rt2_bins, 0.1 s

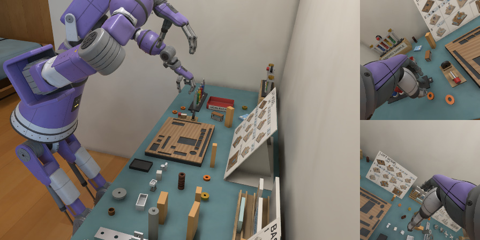R 462 -26 1304, 0 0 -100, 100 0 0, 96, tips 15 -12 123, 21 106 124, 4 106 125, -13 107 122. L 378 515 925, 0 1 -100, -99 -15 0, 38, tips 15 -20 124, 24 -73 125, 7 -73 125, -10 -40 66. Base. Camera 721 -963 1552, -21 86 -47, 96 27 6

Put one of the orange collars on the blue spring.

0 128 128 128 128 128 128 0 128 128 128 128 128 128 128 128 128 128 128 128 120 122 118 128 128 133 152 128 128 128 128 128 128 128 128 128 128 128 128 128 128 128
